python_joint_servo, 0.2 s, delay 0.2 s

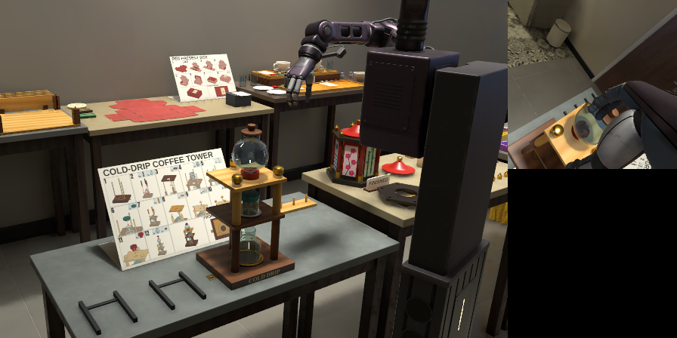R joints 107 49 -94 124 118 -57 -23, 359 -37 486, 1 1 -100, -8 100 1, 61, tips 13 2 105, 20 76 105, 5 76 105, -8 34 55, -18 33 49. Torso joints 793. Base. Camera -463 1128 777, 61 -72 -33, -76 -65 3
arm.servo_j([1.874, 0.852, -1.632, 2.169, 2.062, -0.986, -0.408])
arm.gripper.move(0.061)
arm.move_thumb(0.013, 0.002, 0.105)
arm.move_index(0.020, 0.076, 0.105)
arm.move_middle(0.005, 0.076, 0.105)
arm.move_ring(-0.008, 0.034, 0.055)
arm.move_little(-0.018, 0.033, 0.049)
torso.move(0.793)
base.move(0.000, 0.000, 0.000)

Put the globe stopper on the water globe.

arm.servo_j([1.856, 0.896, -1.638, 2.201, 2.052, -0.992, -0.426])
arm.move_ring(-0.009, 0.034, 0.056)
base.move(0.000, 0.000, 0.001)
